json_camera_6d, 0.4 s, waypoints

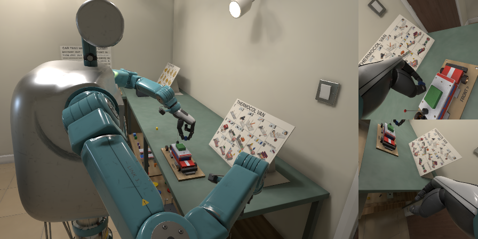R 188 264 709, -4 94 35, 44 -30 85, 8, tips 16 30 124, 15 63 125, 7 44 75. L 32 83 1121, -3 94 35, -100 -6 6, 3, tips 15 -33 124, 16 -58 125, 7 -45 63. Base. Camera 600, 4 -94 -35
{"right": {"position": [0.188, 0.264, 0.709], "rotation": [-0.896, -0.186, 0.403, 0.443, -0.297, 0.846], "gripper": 0.008, "thumb": [0.016, 0.030, 0.124], "index": [0.015, 0.063, 0.125], "middle": [0.007, 0.044, 0.075]}, "left": {"position": [0.032, 0.083, 1.121], "rotation": [-0.075, 0.349, -0.934, -0.997, -0.057, 0.059], "gripper": 0.003, "thumb": [0.015, -0.033, 0.124], "index": [0.016, -0.058, 0.125], "middle": [0.007, -0.045, 0.063]}, "base": [0.000, 0.000, 0.000]}

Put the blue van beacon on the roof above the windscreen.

{"right": {"position": [0.188, 0.264, 0.709], "rotation": [-0.896, -0.187, 0.403, 0.443, -0.297, 0.846], "gripper": 0.008, "thumb": [0.016, 0.030, 0.125], "index": [0.016, 0.064, 0.125], "middle": [0.007, 0.044, 0.075]}, "left": {"position": [0.025, 0.128, 1.095], "rotation": [-0.191, 0.334, -0.923, -0.981, -0.100, 0.166], "gripper": 0.000, "thumb": [0.016, -0.042, 0.122], "index": [0.017, -0.049, 0.122], "middle": [0.006, -0.045, 0.062]}, "base": [0.000, 0.000, 0.000]}
